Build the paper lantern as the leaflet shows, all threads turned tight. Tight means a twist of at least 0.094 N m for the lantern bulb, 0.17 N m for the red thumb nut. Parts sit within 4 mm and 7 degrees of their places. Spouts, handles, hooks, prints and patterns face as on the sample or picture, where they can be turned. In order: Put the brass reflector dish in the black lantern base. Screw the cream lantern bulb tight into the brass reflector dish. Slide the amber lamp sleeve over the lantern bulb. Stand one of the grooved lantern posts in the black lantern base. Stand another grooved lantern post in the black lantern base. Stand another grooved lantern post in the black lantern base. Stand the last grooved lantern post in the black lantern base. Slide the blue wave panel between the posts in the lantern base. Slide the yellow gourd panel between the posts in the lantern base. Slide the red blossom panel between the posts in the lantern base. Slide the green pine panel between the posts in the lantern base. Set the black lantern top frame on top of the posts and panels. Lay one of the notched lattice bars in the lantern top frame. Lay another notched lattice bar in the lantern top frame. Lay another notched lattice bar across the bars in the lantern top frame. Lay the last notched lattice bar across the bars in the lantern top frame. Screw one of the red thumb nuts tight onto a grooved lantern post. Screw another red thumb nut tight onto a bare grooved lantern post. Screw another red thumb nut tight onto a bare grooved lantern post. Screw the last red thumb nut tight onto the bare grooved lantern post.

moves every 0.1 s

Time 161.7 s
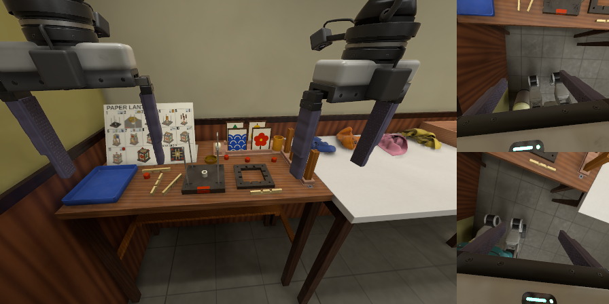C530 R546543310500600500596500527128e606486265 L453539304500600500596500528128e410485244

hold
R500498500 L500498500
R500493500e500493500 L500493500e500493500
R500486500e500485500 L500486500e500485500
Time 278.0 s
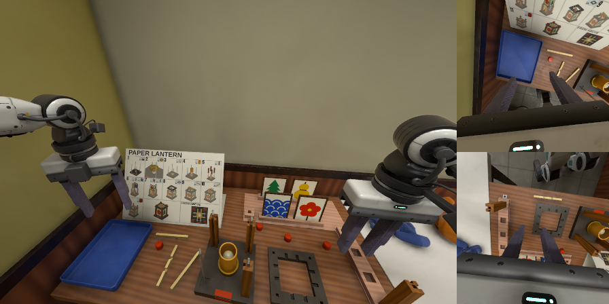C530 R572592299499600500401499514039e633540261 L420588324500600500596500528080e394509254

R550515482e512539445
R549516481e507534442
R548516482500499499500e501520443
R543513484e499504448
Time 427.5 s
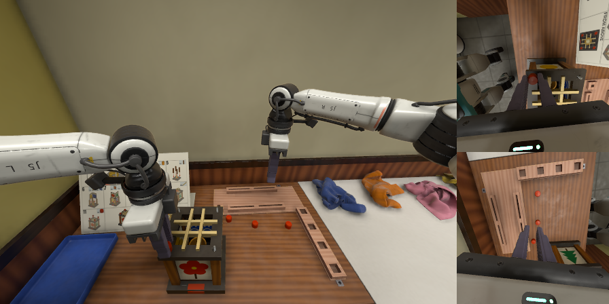C530 R536588356500600500481500402018e591524305 L464596303500600500489500599023e400520264

hold
hold
L500500500500501500510
L500500500500501500509
hold
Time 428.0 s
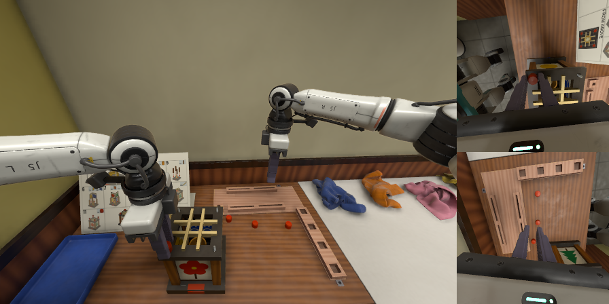C530 R536588356500600500481500402018e591524305 L464596303500600500491500600033e400520264

hold
hold
hold
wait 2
R491511500500485500523 L496489501500501500500
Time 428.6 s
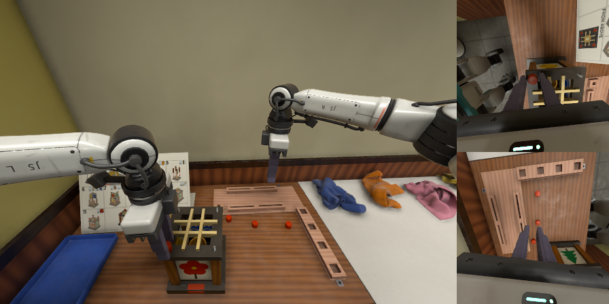C530 R535588357500600500484500401018e591524305 L463596303500600500492500600032e400520264

R482522501500469500500 L490480503500503500500e495489492
R478527501500462500500e486509507 L474484507500509500500
R476528501500460500500 L459494510499515500500
R476529500500460500500 L452498512499517500500
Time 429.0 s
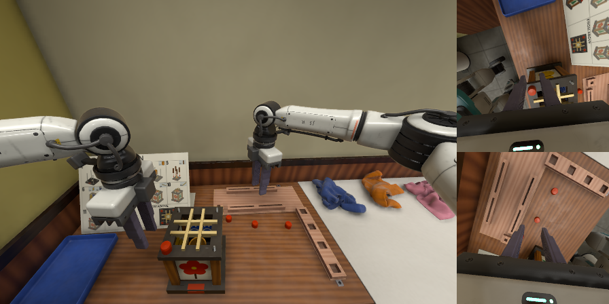C530 R525601357500600500541499409041e584529309 L450590306500600500508500600032e394518259

R476529501500459500500 L451498512500518500500
R476529501501459501500 L452498512500518500500
R476529501501459501500 L452498512500518500500
R477529501500459500500 L452498512500518500500
